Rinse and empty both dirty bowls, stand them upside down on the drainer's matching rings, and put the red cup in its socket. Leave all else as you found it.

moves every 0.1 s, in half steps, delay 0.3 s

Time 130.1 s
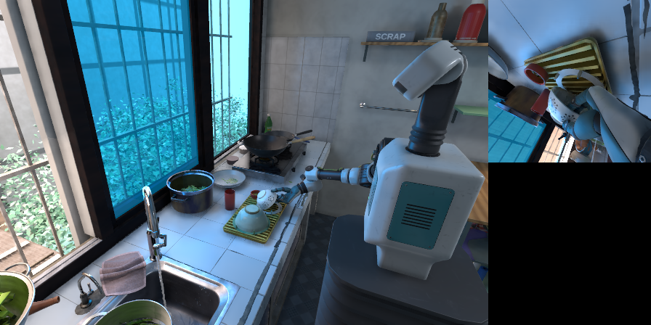C524 R541675549403479491480598494000t514539624i524554625m506555626r490543556l478542551e638621497

R503504500506498480500t501493500i500507500r500498504l501498503
R501506499505498479500t501493500i500507500m500505500r500499503l501497503
R500506497503500480500t501497500i499506500m500503500r500498507l501497504
R499504496503500483500i498505499r500499505l500499505
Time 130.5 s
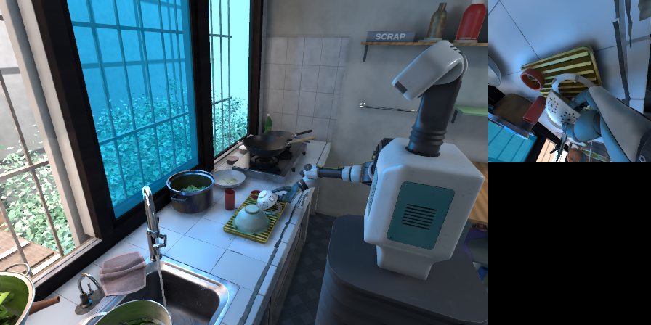C524 R542676550401493488493600499008t514535624i525558625m506558626r490543556l478542551e640619498

R500502497502500490500r500499504l500501504
Ri499501500r500500502l500501503
Ri500499500r500500502
Ri500498500
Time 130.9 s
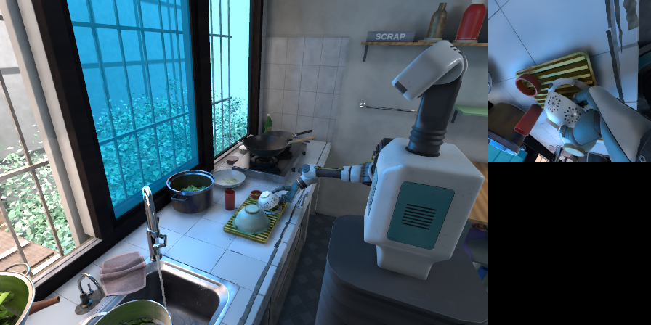C524 R543679550401508487508600501021t515529624i523567625m506564626r490540563l478539557e640620497

Ri500497500
Ri500497500
Ri501497500
Ri501497500
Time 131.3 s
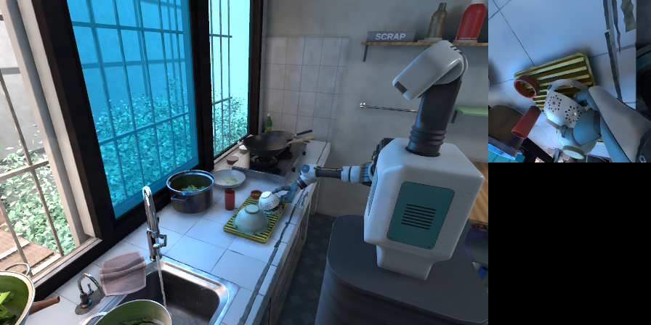C524 R543679550401508487508600501021t515529624i523567625m506564626r490540565l478539559e640620497

hold
hold
R497496497
Rt500501500
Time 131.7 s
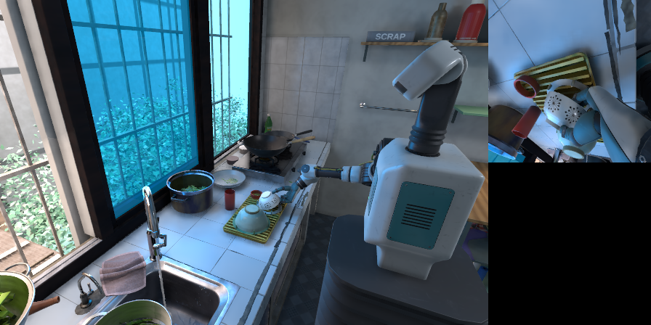C524 R543679550401508487508600501020t515529624i524564625m506564626r490540566l478539559e640620497

Ri500499501
R500496497i500500501
R501498496501500496500t500499500i500502500m500502499
R504500499502500490500m500502500
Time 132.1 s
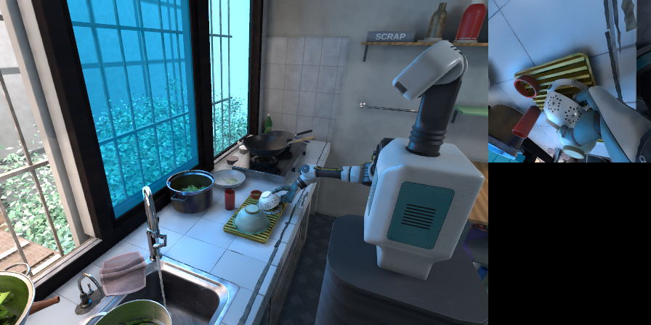C524 R543679550401508487508600501019t515529624i524563625m506564626r490540566l478539559e639620497

R507504499500500486500t500496500i499505500m500504500
R507504499502500484500i499504500
R507506496503500483500t501494500i499506500m500505500
R509506497503500483500
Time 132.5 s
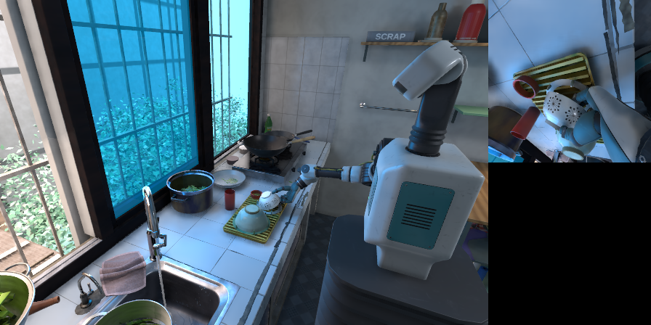C524 R543679549401511487511599502022t515528625i524565626m506565625r490540566l478539559e640620497

R509506497502500482500t501494499i500506499m500505500
R507504499502500482500t500495499m500503500
R507506499503500480500t500494499i500505499m500504500
R510506499503502477500t500495500
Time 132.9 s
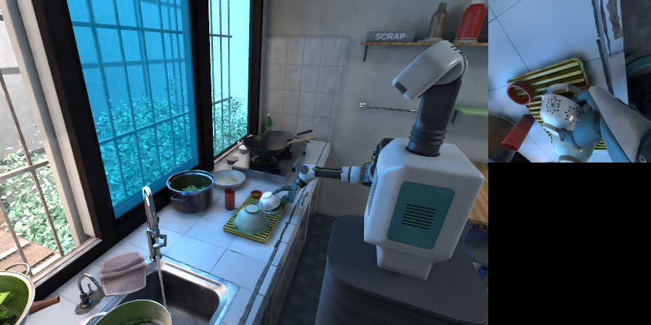C524 R545682550403522487522598503034t515522625i523572626m506570625r490540566l478539559e639620497

R510504499503500475500t500494500i501504500m500504500
R510502499503500475500
R508502500503500472500t500497501i501503501m500503500
R508500500505500470500i500499501
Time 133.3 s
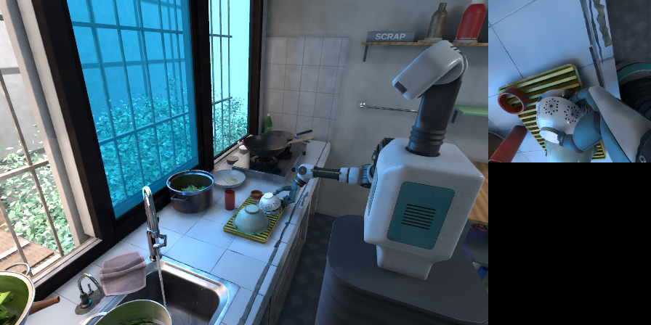C524 R547684550407535488535594504045t515516623i523578625m506575625r490540566l478539559e638622496

R508498500505500470500t500506500m500497499
R507496499503500472500t501514499i499494499m500493498r500500498l501500498
R506494497503500475500t501519498i499492499m500492498r500500497
R506496497502500479500t500499501i500499500m500503501r500500501l500500501
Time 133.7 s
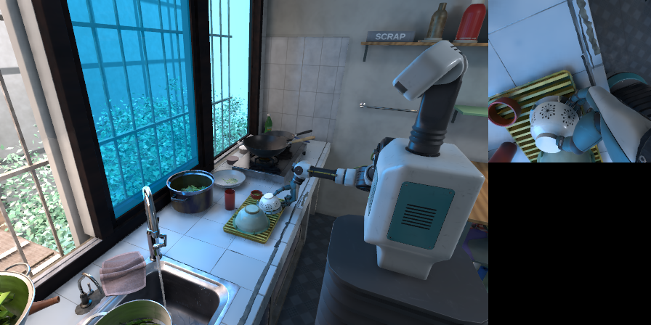C524 R550686550417555489554584507055t515510624i524581626m506579626r490540566l478539559e632625495

R503496497503502486500t499493501
Rm500505501r500500502
R500496497501500499500
Ri500501500
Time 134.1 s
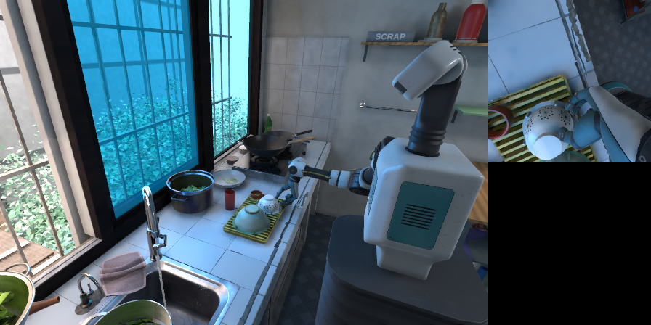C524 R551686550426566490566575509034t516525623i523574625m506573624r490540564l479539558e627628494

hold
hold
hold
hold
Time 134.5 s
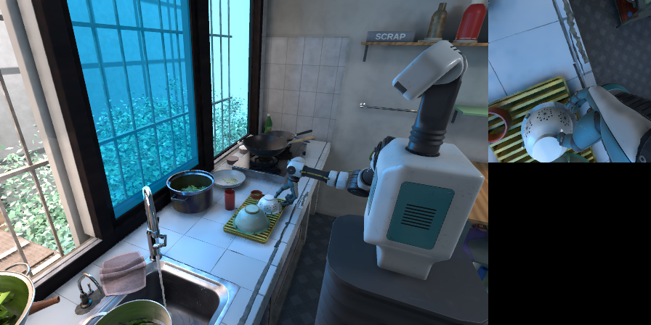C524 R552686550428569491568573509047t515516624i524578625m506578625r490540566l478539560e626628493

hold
hold
hold
hold
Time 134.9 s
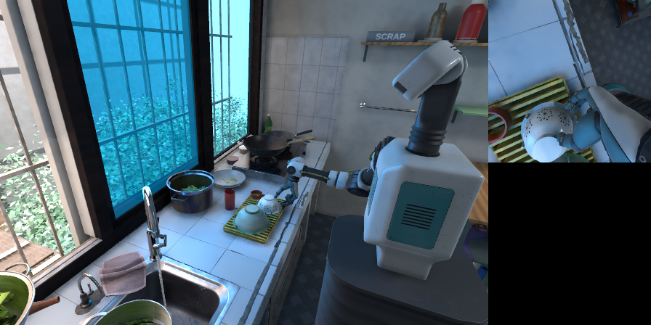C524 R551686550428569491568573509047t515516624i524578625m506578625r490540566l478539560e626628493

hold
hold
hold
hold
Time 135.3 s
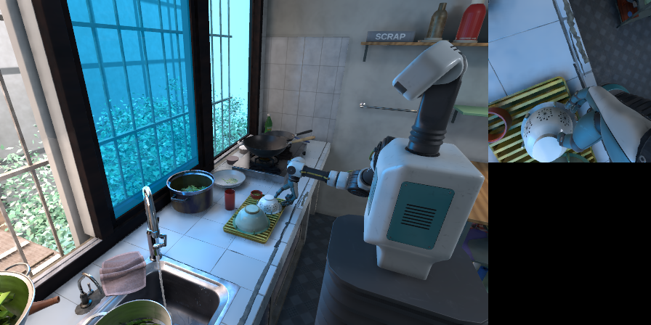C524 R551686550428569491568573509047t515516624i524578625m506578625r490540566l478539560e626628493

hold
R518478502t500499500i500501500m500502500
R535456505
R548428507503494500500i500501500
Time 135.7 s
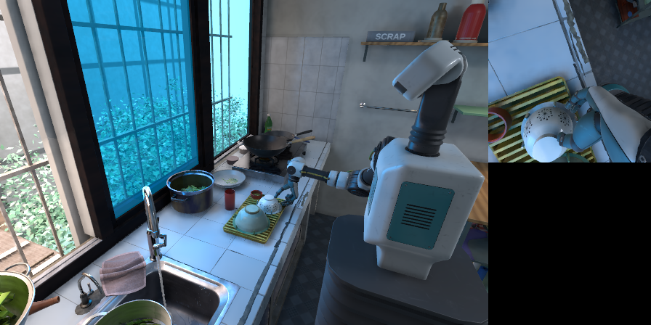C524 R551686550428569491568573509047t515516624i524578625m506578625r490540566l478539560e626628493

R540414501506484500500
R507422490516462502500
R471440481524440505500
R447458473530426508500
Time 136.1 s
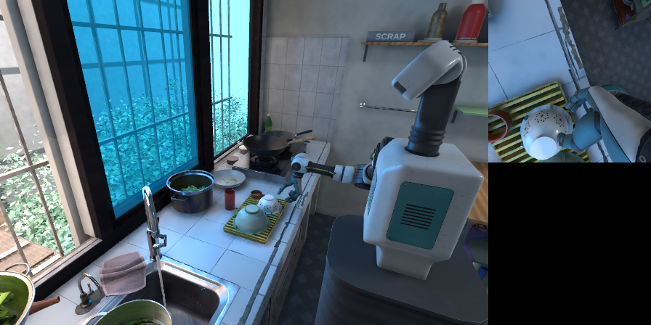C524 R557679552428569491568573510049t515515624i524579625m506580625r490540566l478539560e635620498

R437466472534424509500
R434474469535426513500
R431476466535426516500
R427480465538428519500
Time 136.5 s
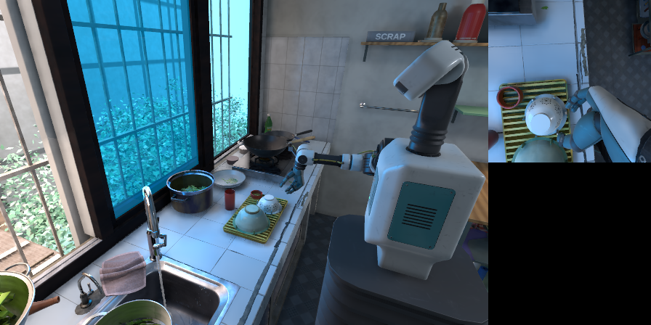C524 R554666548432569476556571543049t515515624i524579625m506580625r490540566l478539560e641611503

R420482460539432523500
R415486454542436526500
R410488453543438531500
R406492451547440535500
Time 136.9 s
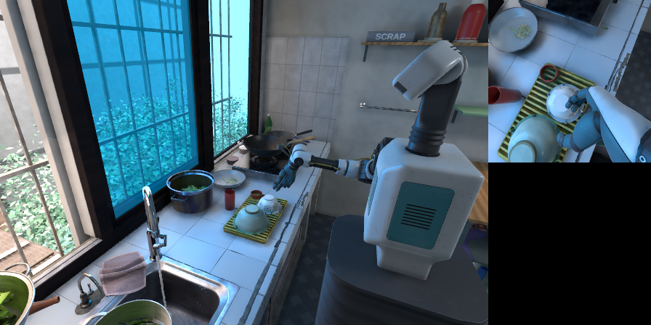C524 R539662541443571459511556582049t515515624i524579625m506580625r490540566l478539560e634622497

R403494451552444536500
R401496448556450535500
R398498446560456537500
R398500446564462535500
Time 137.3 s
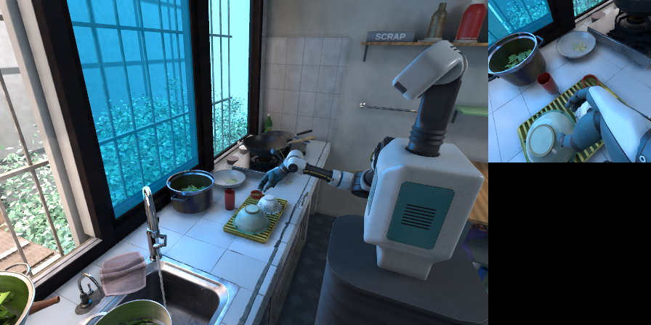C524 R524660533446572457470531590049t515515624i524579625m506580625r490540566l478539560e628631490

R399502444569466531500
R402504444573472524500
R404506443577476520500
R411506444578480511500
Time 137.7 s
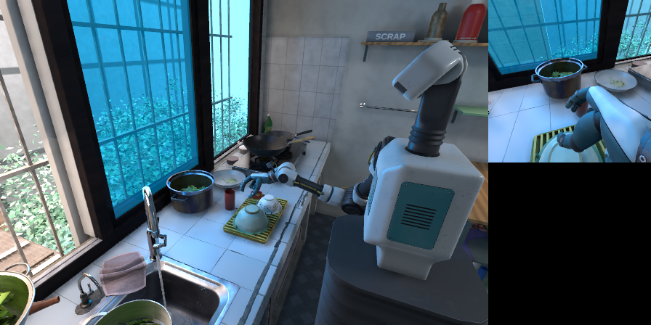C524 R503660523440573468440485578049t515515624i524579625m506580625r490540566l478539560e614642476

R420506449576484504500
R439504459565488501500
R457502469551492498500
R478500483530496499500
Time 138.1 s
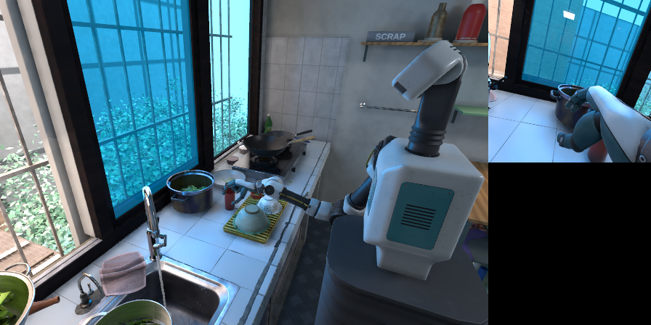C524 R483662513433574495433443547049t515515624i524579625m506580625r490540566l478539560e598648461

hold
hold
hold
hold
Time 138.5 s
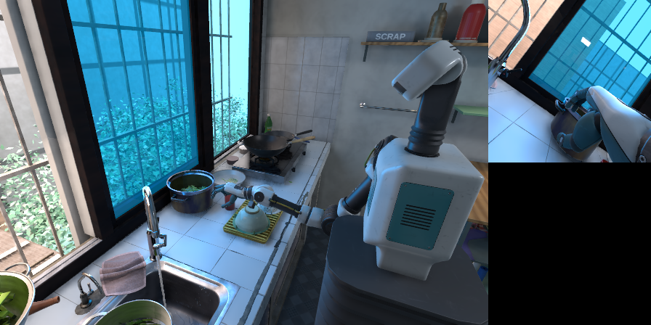C524 R473662508433572518431431520049t515515624i524579625m506580625r490540566l478539560e590647453

hold
R503496497
hold
hold
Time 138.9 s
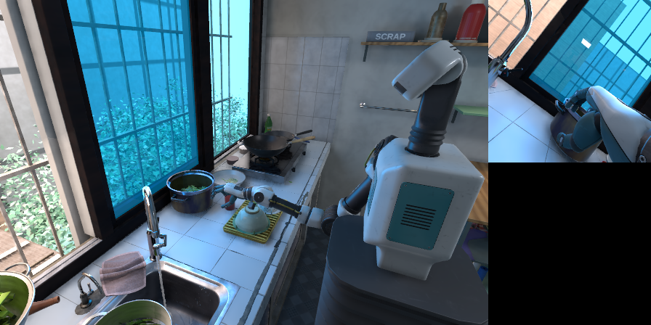C524 R473663508433572518431431519049t515515624i524579625m506580625r490540566l478539560e590647453

hold
hold
B502502508
B507506523
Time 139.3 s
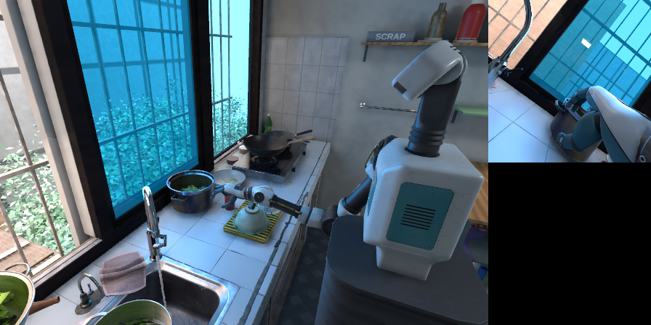C524 R474663508433572518431431519049t515515624i524579625m506580625r490540566l478539560e590648453

B512511541
B515515555
B516516561
B516516559
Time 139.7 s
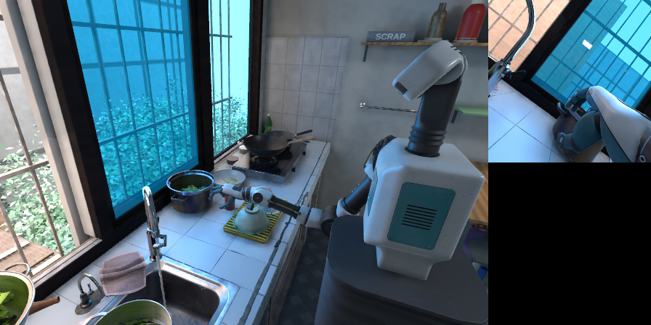C524 R470662504432572516430430518049t515515624i524579625m506580625r490540566l478539560e587648452

B514514550
B510509535
B504504516
hold
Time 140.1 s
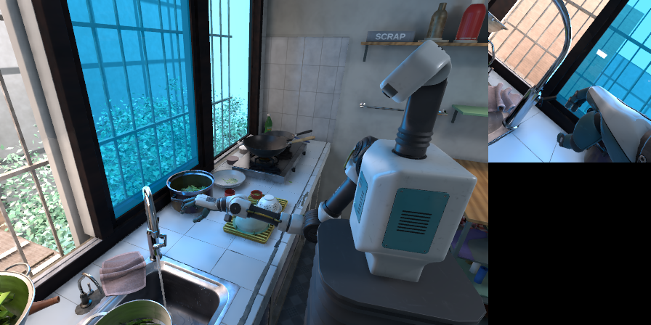C524 R443663475431572505428431505049t515515624i524579625m506580625r490540566l478539560e568648444

hold
hold
hold
hold
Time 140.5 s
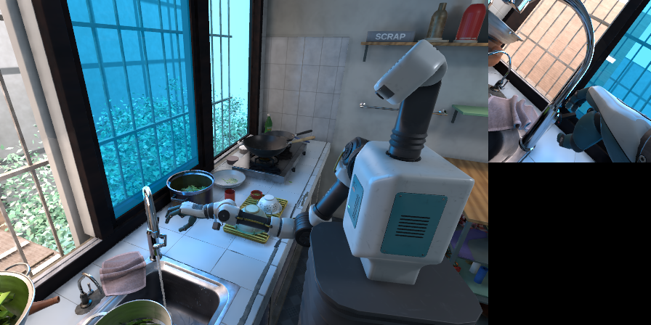C524 R435663464431572500428431501049t515515624i524579625m506580625r490540566l478539560e562648441

hold
hold
hold
hold
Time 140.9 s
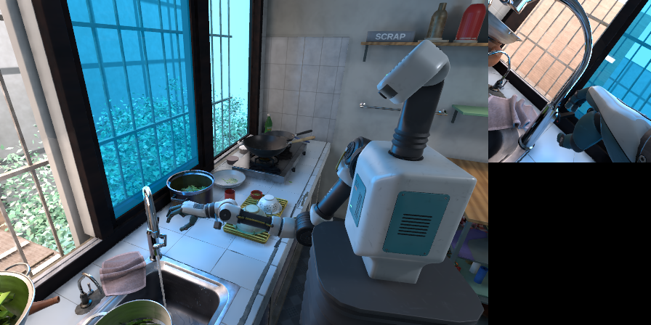C524 R435663464431572500428431501049t515515624i524579625m506580625r490540566l478539560e561648441

hold
hold
hold
hold
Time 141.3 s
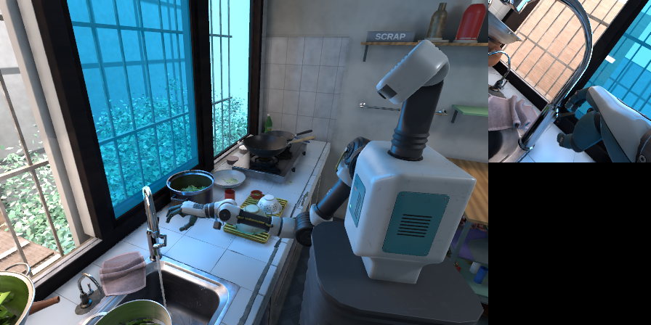C524 R435663464431572500428431501049t515515624i524579625m506580625r490540566l478539560e561648441

hold
hold
R485500501
R469504506
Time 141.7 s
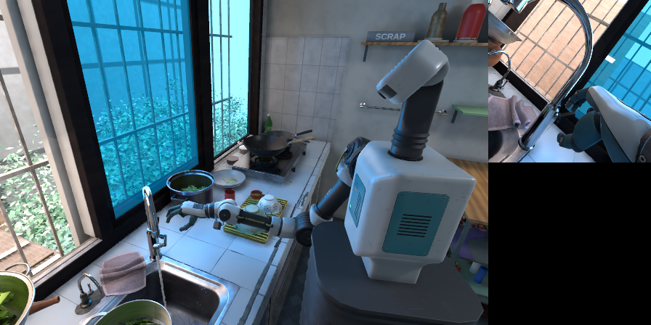C524 R435663464431572500428431501049t515515624i524579625m506580625r490540566l478539560e561648441

R450508509
R443512513
R442512516
R451514515
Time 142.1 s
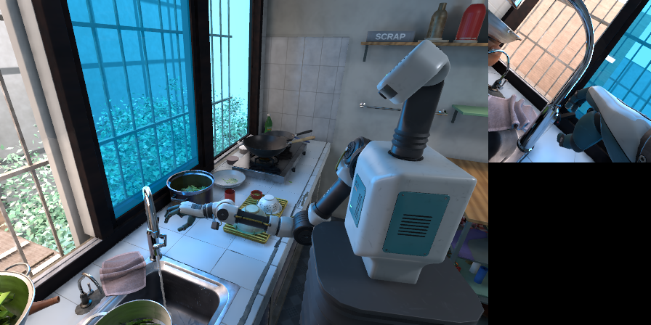C524 R431664465430572500428430501049t515515624i524579625m506580625r490540566l478539560e556645442

R473514517
R491514521
R502512520
R501510515
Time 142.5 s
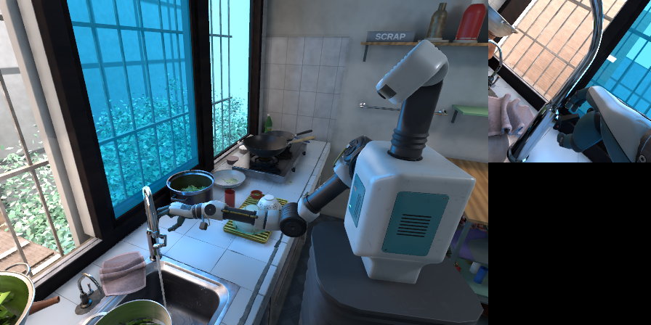C524 R420667468431572500428431501049t515515624i524579625m506580625r490540566l478539560e547639444

R501512515m499499500
R501514515m499498500
R501514513
R501516511
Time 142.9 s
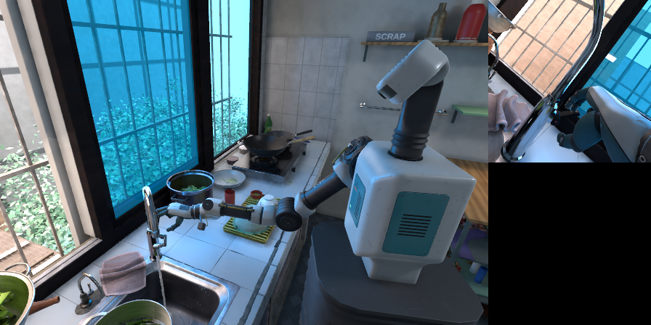C524 R419670472430572500428430501050t515515624i524579625m507581625r490540566l478539560e544636448

Rm499497500
hold
Rm498495500
hold
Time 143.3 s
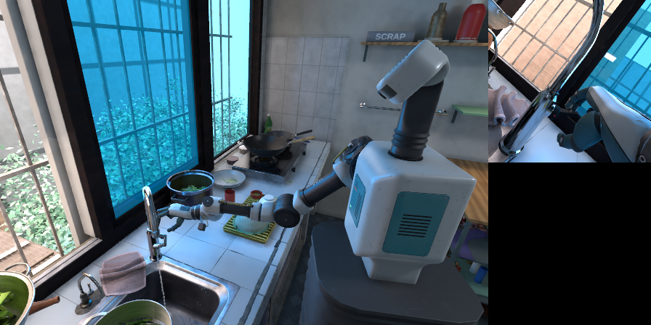C524 R419672474430571500429430501050t515515624i524579625m507581625r490540566l478539560e543634451

Rm498494500
Rm498494500
Rm498493500
hold
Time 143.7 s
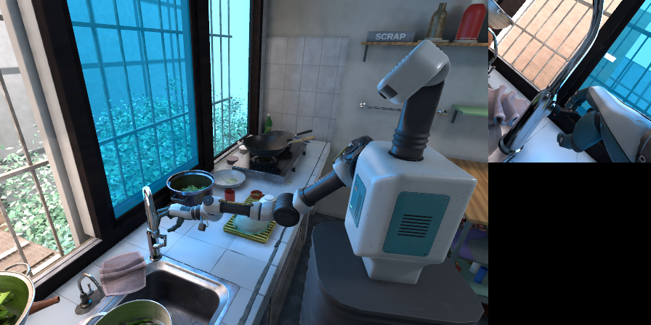C524 R419672474430571500429430501051t515515624i524579625m507582625r490540566l478539560e543634451

Rm499493499
Rm499493499
Rm499492499
hold
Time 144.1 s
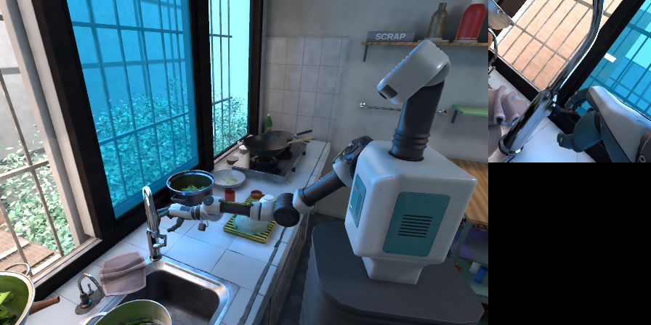C524 R419672474430571500429430500050t515515624i524579625m506581626r490540566l478539560e543634451

hold
Rm498491498
hold
hold
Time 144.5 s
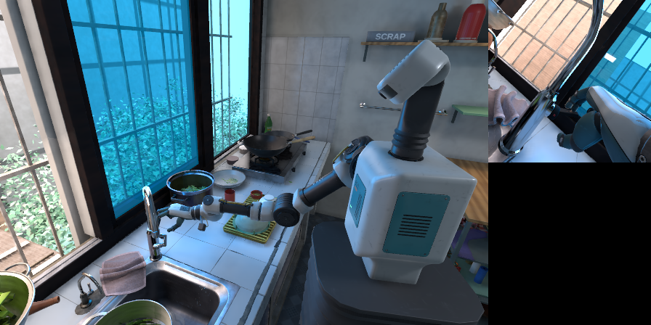C524 R419672474430571500429430500050t515515624i524579625m506581626r490540566l478539560e543634451

Rm499491498
hold
Rm499491498
hold
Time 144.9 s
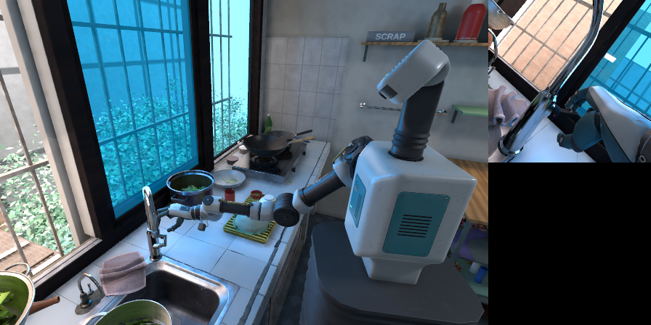C524 R418672474430571500429430500050t515515624i524579625m506581625r490540566l478539560e543634451

hold
Rm499490498
hold
hold
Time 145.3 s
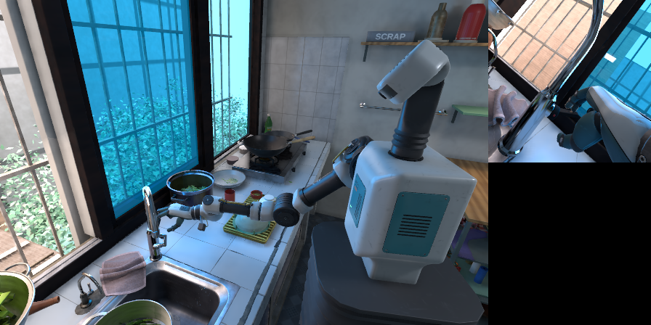C524 R418672474430571500429430500050t515515624i524579625m506580625r490540566l478539560e543634451

hold
hold
hold
R519492494501500497500m499489498
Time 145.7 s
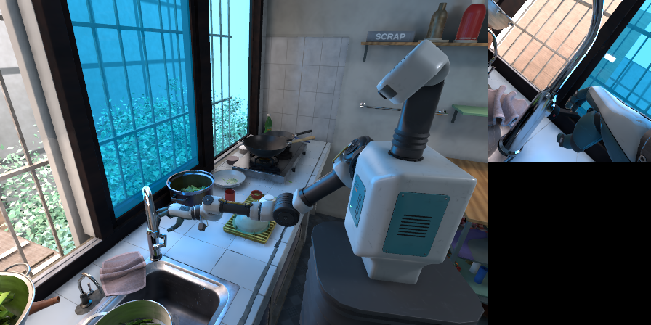C524 R418672474430571500429430500050t515515624i524579625m506580625r490540566l478539560e543634451

R539478488500500496500t500499500m499490498
R570470494499502494500
R592464509499504494500t500498500i500502500m500503501
R597472540498508488500m501509502
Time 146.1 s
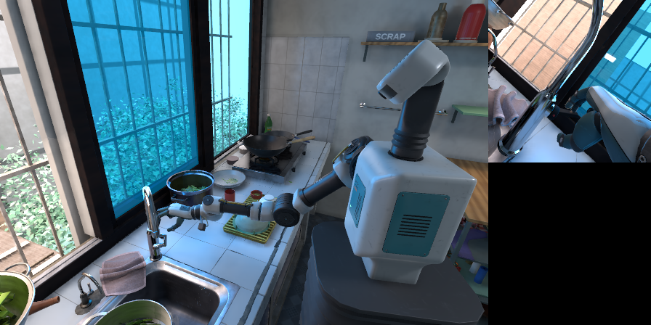C524 R419672474430571501429430500049t515515624i524579625m506578625r490540566l478539560e544635451

R590480572496512480500t500497500i500503500m501511502
R577490595494514473500i500503500m501508501
R568494602494514472500t501497500i500503500m500505500
R562496605494514472500t501497500i500503500m500504500
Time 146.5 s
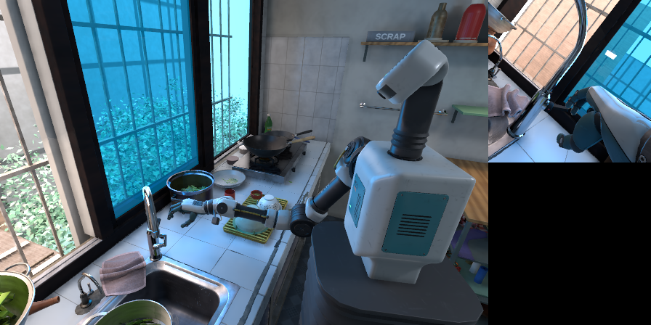C524 R435667477434575501425434502049t514513624i524580625m506575625r490540566l478539560e560645450

R562494605495514471500t500496500i500504500m500504500
R564494604495514471500
R563492602495514471500t500496500i500504500m500504500
R562494605495516471500
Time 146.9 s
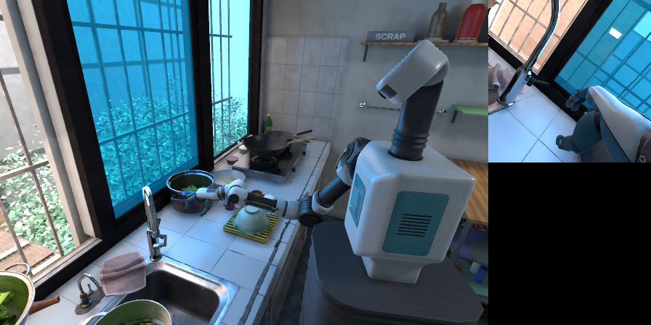C524 R451666500452588504414452514060t515510624i524584625m506585626r490540566l478539560e571641468

R562494605494516472500t500496500i500503500m500504500
R563496607494516472500i500502500
R562496605495514471500t500496500i500503500m500503500
R560496601496514472500
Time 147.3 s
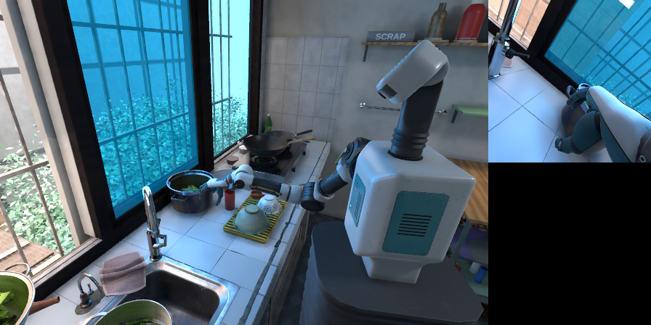C524 R463666519468595504408468523067t515506625i524588625m506588626r490540566l478539560e574635479

R558494598496514472500t500497500i500503500m500502500
R550494582496512477500
R539494563497508481500
R523498533
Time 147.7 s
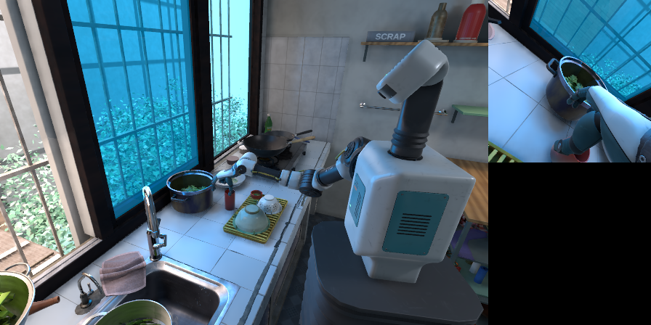C524 R476666540488599502407488534075t515502625i524591625m506592626r490540566l478539560e573625489

hold
hold
hold
hold
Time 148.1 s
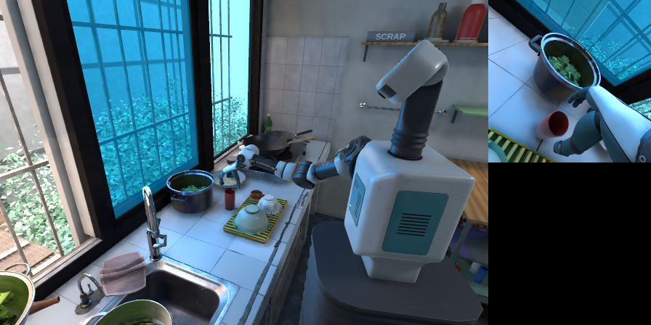C524 R484666554500600500408501540078t515500625i524593625m507593626r490540566l478539560e567619493

hold
R501514497
R498534496
R497552495500502500500t500505500i500498500m500498499r500500499l501500499
